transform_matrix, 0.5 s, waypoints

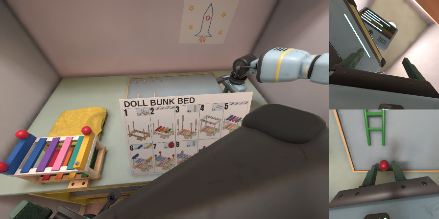R 428 -584 39, 0 0 -100, 98 -19 1, 42. L 225 92 306, 0 -20 98, 77 63 13, 110. Base. Head -30 50. Camera 161 -39 549, 56 -32 -76, -50 -87 0
right matrix: 0.194 0.981 0.005 0.428 0.981 -0.194 -0.002 -0.584 -0.001 0.005 -1.000 0.039; gripper: 0.042
left matrix: 0.644 0.765 -0.003 0.225 -0.750 0.631 -0.199 0.092 -0.151 0.131 0.980 0.306; gripper: 0.110
base: 0.000 0.000 0.000
head: -0.525 0.871

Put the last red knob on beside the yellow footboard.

right matrix: 0.195 0.981 -0.003 0.428 0.981 -0.195 0.002 -0.585 0.002 -0.003 -1.000 0.023
left matrix: 0.644 0.765 -0.003 0.225 -0.750 0.631 -0.199 0.092 -0.150 0.130 0.980 0.306
